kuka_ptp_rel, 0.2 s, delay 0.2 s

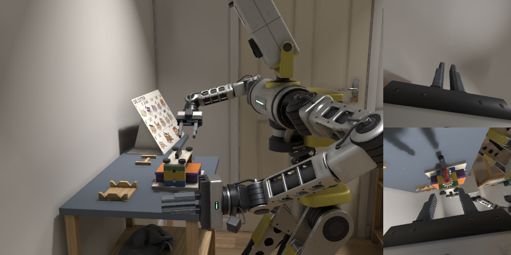R joints 90 106 -104 94 -34 79 80, 303 -426 135, 22 79 -57, -96 27 0, 50. L joints 55 96 -97 132 -58 -53 43, 429 369 169, 100 0 0, 0 0 100, 13. Torso joints 376. Base. Camera 457 1155 511, -11 -97 -21, -99 11 -2

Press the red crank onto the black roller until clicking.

; hold
